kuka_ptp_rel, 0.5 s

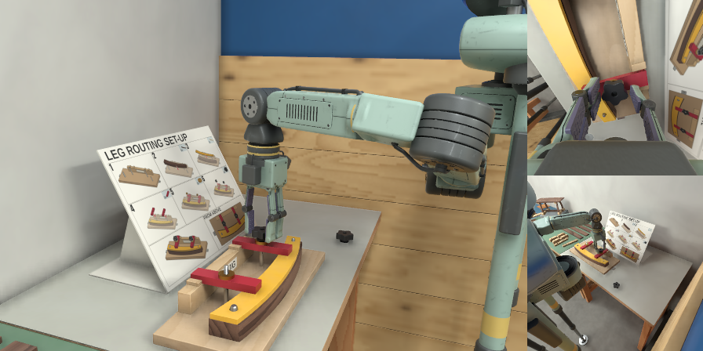R joints -103 108 80 119 -111 -90 -103, 534 262 101, 0 0 -100, 100 -8 0, 49. Torso joints 618. Base. Camera 58 1019 424, 52 -82 -23, -84 -54 2

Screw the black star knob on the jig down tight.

PTP_REL {A1 0.13, A2 -0.69, A3 -0.75, A4 -0.07, A5 0.24, A6 -1.12, A7 -15.90}
GRIP(29.2)
SET_torso({t1 -2.0})
